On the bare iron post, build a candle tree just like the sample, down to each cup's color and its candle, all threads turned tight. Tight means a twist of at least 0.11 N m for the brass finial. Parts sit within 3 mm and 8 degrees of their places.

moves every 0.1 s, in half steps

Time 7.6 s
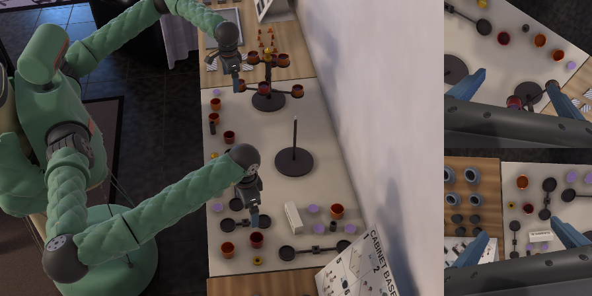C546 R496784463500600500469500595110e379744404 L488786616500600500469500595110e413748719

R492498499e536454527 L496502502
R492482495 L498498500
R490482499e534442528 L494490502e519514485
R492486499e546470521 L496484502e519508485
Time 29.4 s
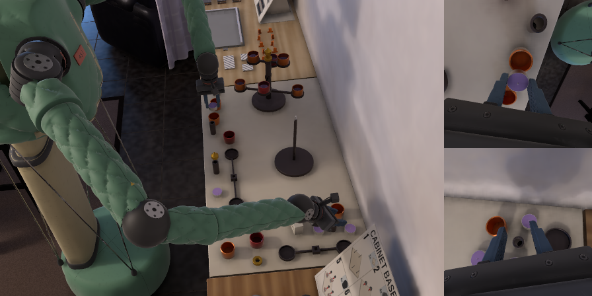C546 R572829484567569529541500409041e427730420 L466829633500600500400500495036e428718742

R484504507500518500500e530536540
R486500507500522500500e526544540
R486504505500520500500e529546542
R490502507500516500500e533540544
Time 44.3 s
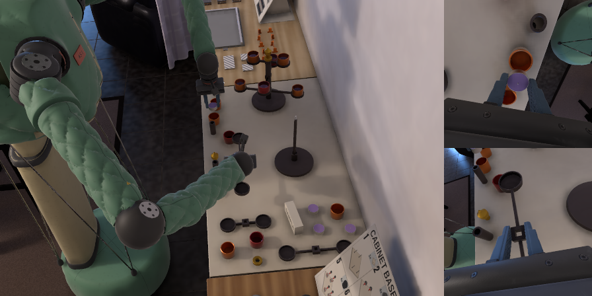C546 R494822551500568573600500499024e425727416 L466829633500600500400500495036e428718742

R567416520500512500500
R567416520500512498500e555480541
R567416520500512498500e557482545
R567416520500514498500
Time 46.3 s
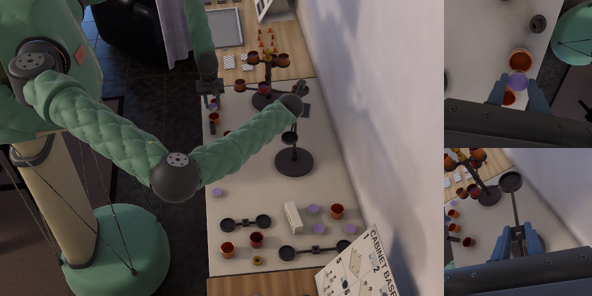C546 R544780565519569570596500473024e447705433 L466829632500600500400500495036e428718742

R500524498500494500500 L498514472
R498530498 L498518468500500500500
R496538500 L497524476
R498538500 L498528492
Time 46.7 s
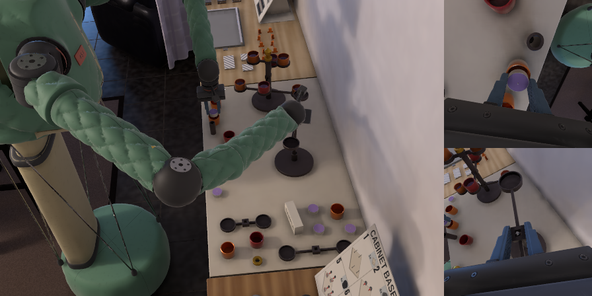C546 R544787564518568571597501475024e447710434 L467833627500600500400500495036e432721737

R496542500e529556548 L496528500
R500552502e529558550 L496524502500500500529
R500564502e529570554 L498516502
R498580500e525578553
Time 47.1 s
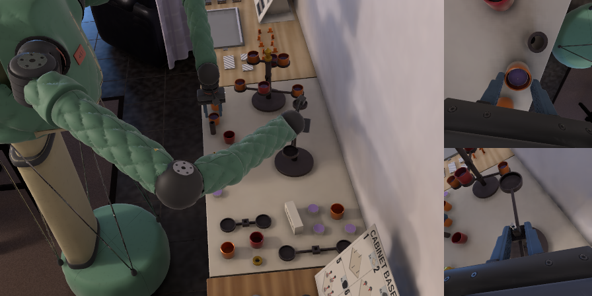C546 R544799564518568571597500475024e448715436 L466837627500600500400500495059e432724736

R500590500500500498500e523588557
R500594500e522594561
R500592500e520596563
R500586500e520588563 L496504500
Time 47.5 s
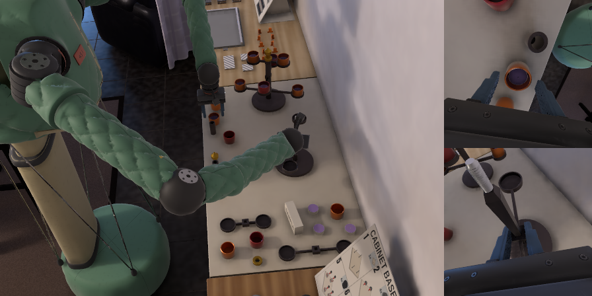C546 R544817564518568571597500476024e448727440 L466837627500600500400500495065e432724736

R500572500 L496512500
R500556500 L496522500
R500536500 L496528500
R500526500498500500517 L496526500500500500460
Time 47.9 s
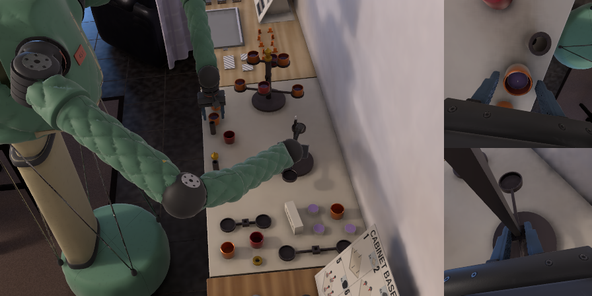C546 R544829564518568571597500476024e448734443 L466841627500600500400500495065e432726736

R500514500 L496518500500500500460
L498506502500500500460
L496502500500500500460
L496502500500500500490
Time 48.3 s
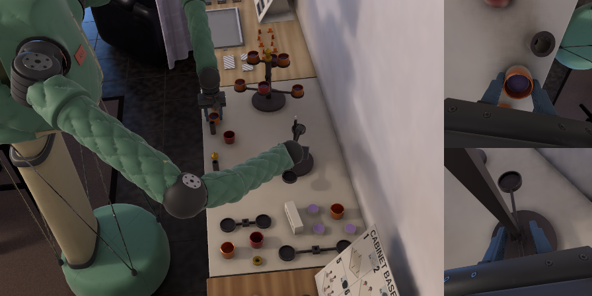C546 R544830564517568571597500476041e448735443 L466842627500600500400500495047e432727735

L496502500500500500490
R498498498 L498502500500500500490
R496494492
R495488482 L496500500
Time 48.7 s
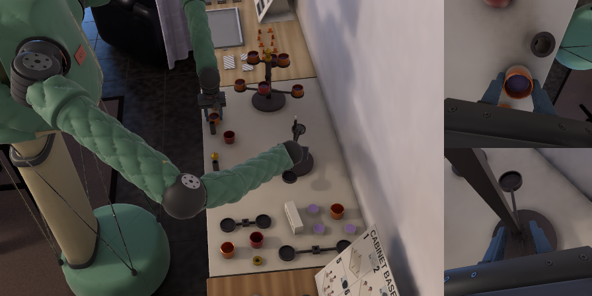C546 R544829563517568571597500476041e448735443 L467842627500600499400500495046e432727735

R492480466 L496490500e519498481
R489474455500502498513 L496476500e519490483
R497476444498504500500 L502458498
R508484437496510500500 L510446495
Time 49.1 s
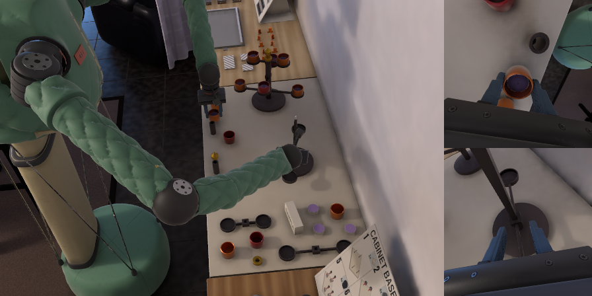C546 R543824554519569570596500474050e443732436 L467836627500600499400500495046e432724736

R528496428494518500500 L531442488
R543506415494524502500 L559444478
R555510409492528502500 L580450471e557478444
R556510404492530502500 L592458466
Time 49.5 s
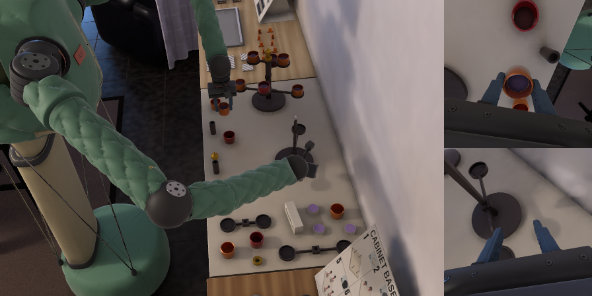C546 R551825538528571564591500460054e441728431 L478826623500600500400500495046e437717733

R556508402492532502500e528504532 L600468464
R554510401492532502500 L606476464
R556504404492532502500 L604486464
R554506405490532505500 L604490464
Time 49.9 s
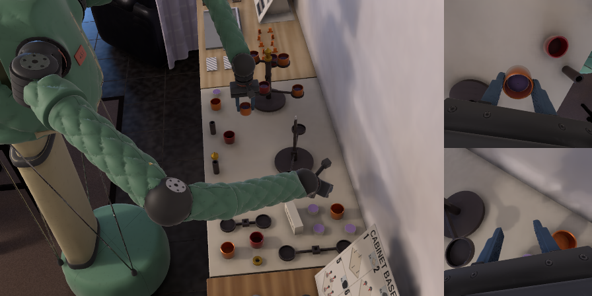C546 R564828515541575552578501438054e441722429 L503820614499600500400499495046e446714722

R556504402490532505500 L604496464
R556506402492532504500 L608498463e560522398
R553506409492530504500 L606502464
R551504413492528504500 L608500463
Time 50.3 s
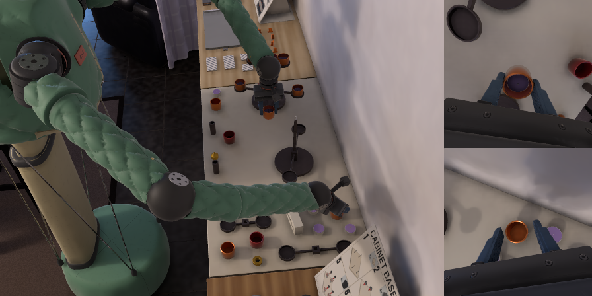C546 R574830497547578541565501424054e442718430 L523820607499600499400499495046e456714708

R542500427494524504500 L602500466
R533500442494520502500 L598498466
R524498460496514500500 L584500471
R516496473496510500500 L567500478
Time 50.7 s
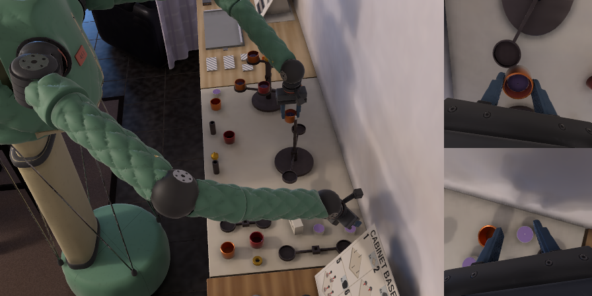C546 R583831484550580532553501415054e444718432 L545820599499600499400499495046e463717693

R505496488 L543500485
L529500490502500498500
L514502497
hold
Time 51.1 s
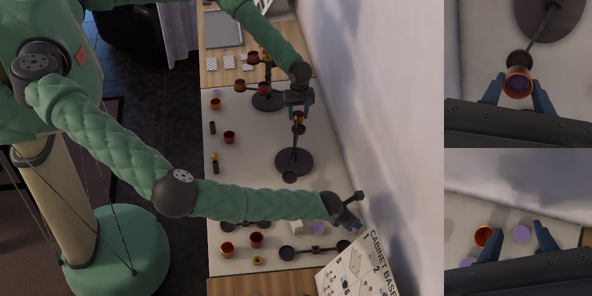C546 R583831483550581531552501414054e445717432 L551820597500600500400500495046e465717687

hold
hold
R502504502 L500504492
R502516504 L501508484500502500500
R500532504 L501516478
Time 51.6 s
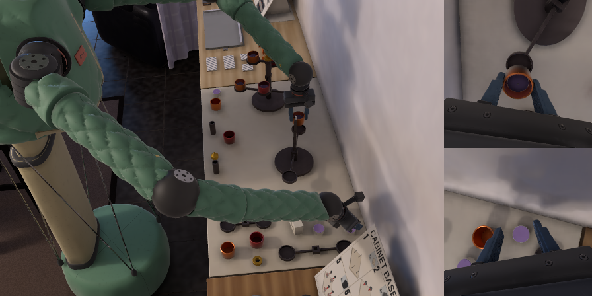C546 R583833483550581531552501415054e445719433 L551821596500600500400500495046e465718685

R500538502 L499522480
R500536502496502498500 L499526488
R502520502496502498460 L500524498
R500506502496500498460 L498520502
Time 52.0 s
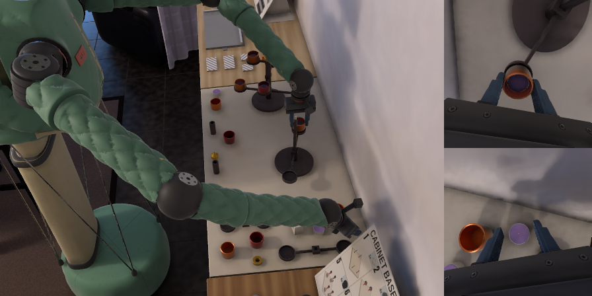C546 R583842482550581530551500414054e446725436 L551826593500600500400500496046e466721682

R498496504498498500460 L496516502500500500519
R498490508498498500460 L498510500
R499490510498500498490 L500504500500498500500
R501492510498500498490
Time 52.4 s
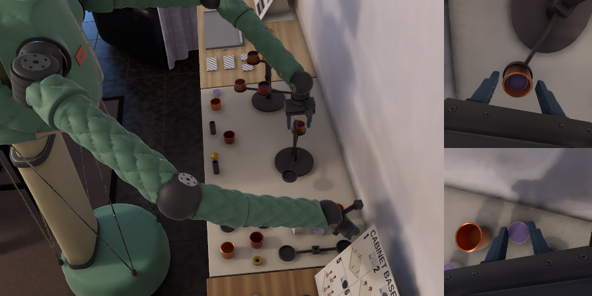C546 R583842482550581530551500414035e446725436 L551828593500600500400499495065e466723681

R500492508498500500490 L498500502500500498500
hold
hold
R498482508e532548562 L500490500
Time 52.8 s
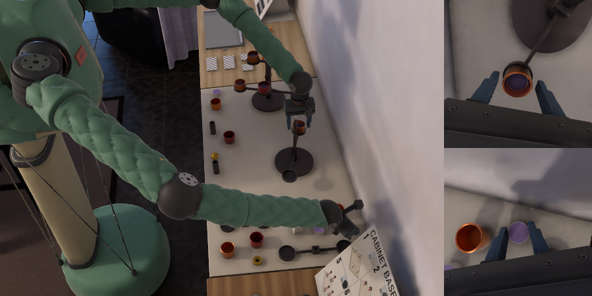C546 R583842482550581530551500414035e446725436 L551828593500600500400500495065e466723681

R498474508e534540560 L498478500
R499460510 L498464498
R491454513 L492456496500500500476
R479450519 L475458489496498500500
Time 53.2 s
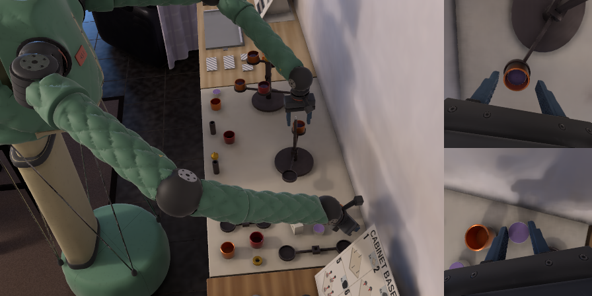C546 R583837483550581530551500414035e446719435 L550822592500600500400500495065e466719683

R466456528 L457464483490496501500
R454462539 L436472474486494499500
R445470543 L420474463482492497500e496526500
R448476539 L409484457480492499500
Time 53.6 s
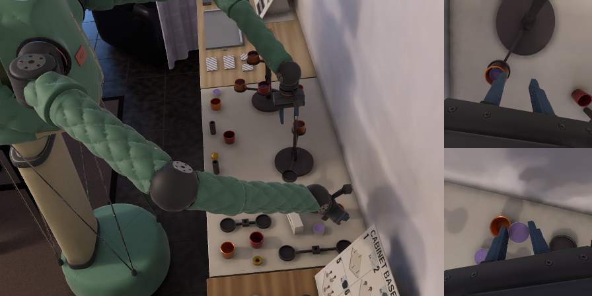C546 R574830490550581530551500414035e445708431 L538815587501600490400501491041e463717692

R454482533498500500500 L403492454478492499500
R466488526e516544525 L401504454478492497500
R475492518e513558523 L401510454478490497500
R485494509 L401514454478490497500
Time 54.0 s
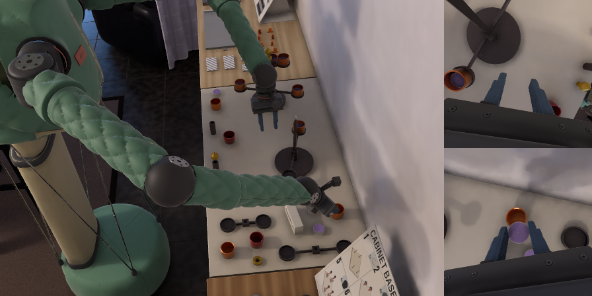C546 R567828494550581530552500414035e444704429 L518814577504597475401501485041e458721700

L401516454480492497500
L399520454480492495500
R494496504 L399520456480492495500e484560499
L399522456478492495500e482564497
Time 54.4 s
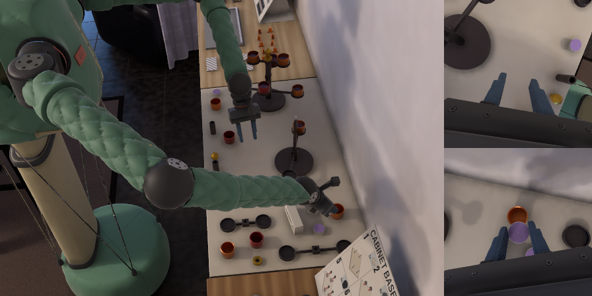C546 R566828495550581531552501414035e443704429 L498818568509592462402501478041e453730705

L403520456480492495500e482568493
L401522456480492497500e478574493
L409518459482492497500e475572491
L422518467484494497500e477564491
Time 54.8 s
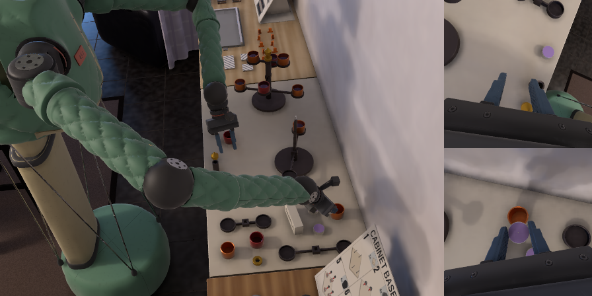C546 R566828495550581531552501414035e443704429 L480821558515585450404500472041e447743707

L436516474488496497500e483552489
L455512483492498496500e489536489
L467508488494498498500e495522486
L482504493
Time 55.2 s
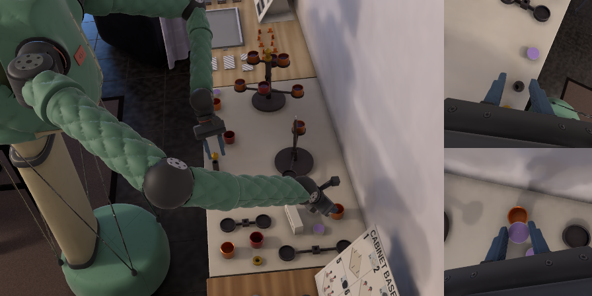C546 R566828495550581531552501414035e443704429 L471823555518581445405500470041e443753708

hold
hold
hold
L494502502
R494496504
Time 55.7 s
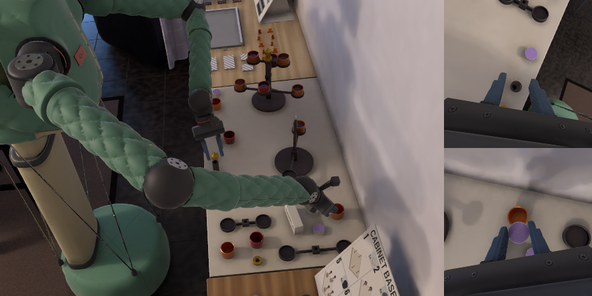C546 R566828495550581531552501414035e443704429 L470823554518581444405500469041e442753708

R494494504 L492504502
L492504502
hold
hold
hold
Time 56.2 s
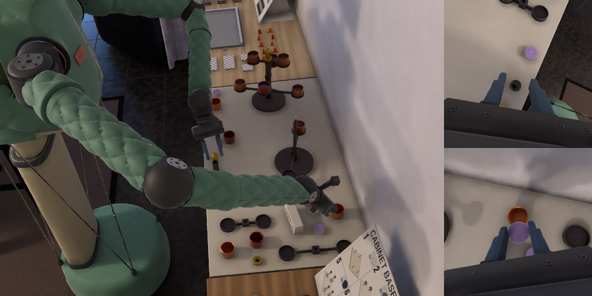C546 R566827495550581531552501414035e443704429 L469823554518581444405500469041e442754708

R505500510
R513504517
R526510527
R534512526
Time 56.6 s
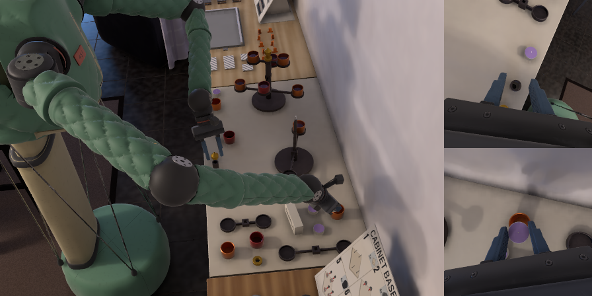C546 R570829497550581531552501414035e446706432 L469823554518581444405500469041e442754708

R529516522
R517518515
R504518508
R496516506498500496529
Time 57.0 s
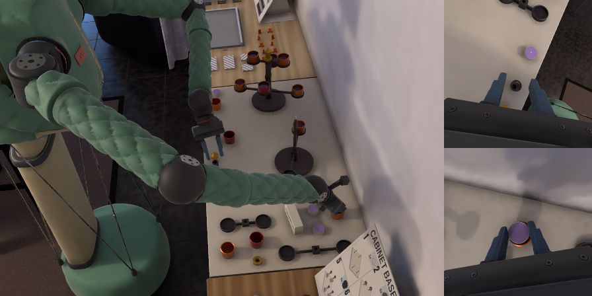C546 R575834500549581531552501414035e449711437 L469823554518581444405500469041e442754708

R496508504
hold
hold
hold
hold
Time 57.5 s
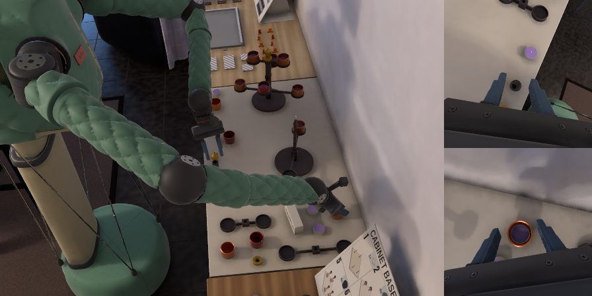C546 R575835500550581531552500415064e450712437 L469823554518581444405500469041e442754708

R496496504
R496504504
R496514504498502500500
R496520504
